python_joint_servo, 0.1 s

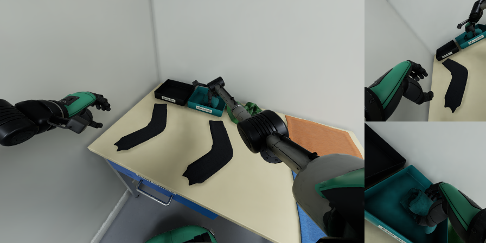R joints 63 16 -21 32 -1 -49 40, 735 -383 845, 12 -9 -99, 84 -53 15, 62, tips 15 8 125, 21 85 126, 4 85 125, -12 85 122, -27 88 110. L joints 40 61 -36 131 38 -58 39, 501 144 1027, 36 -13 -92, -85 35 -38, 46, tips 15 -16 124, 21 -77 125, 4 -77 125, -12 -77 122, -27 -79 109. Torso joints 274. Base. Head -15 40. Camera 122 -22 1331, 68 -20 -71, -26 -97 2
right.servo_j([1.093, 0.285, -0.368, 0.562, -0.024, -0.855, 0.700])
right.gripper.move(0.062)
right.move_thumb(0.015, 0.008, 0.125)
right.move_index(0.021, 0.085, 0.126)
right.move_middle(0.004, 0.085, 0.125)
right.move_ring(-0.012, 0.085, 0.122)
right.move_little(-0.027, 0.088, 0.110)
left.servo_j([0.703, 1.057, -0.631, 2.291, 0.665, -1.013, 0.673])
left.gripper.move(0.046)
left.move_thumb(0.015, -0.016, 0.124)
left.move_index(0.021, -0.077, 0.125)
left.move_middle(0.004, -0.077, 0.125)
left.move_ring(-0.012, -0.077, 0.122)
left.move_little(-0.027, -0.079, 0.109)
torso.move(0.274)
base.move(0.000, 0.000, 0.000)
head.move(-0.263, 0.696)

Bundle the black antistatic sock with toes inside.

right.servo_j([1.090, 0.290, -0.366, 0.586, -0.020, -0.873, 0.694])
right.move_index(0.021, 0.085, 0.125)
left.move_thumb(0.015, -0.017, 0.125)
left.move_index(0.021, -0.077, 0.126)
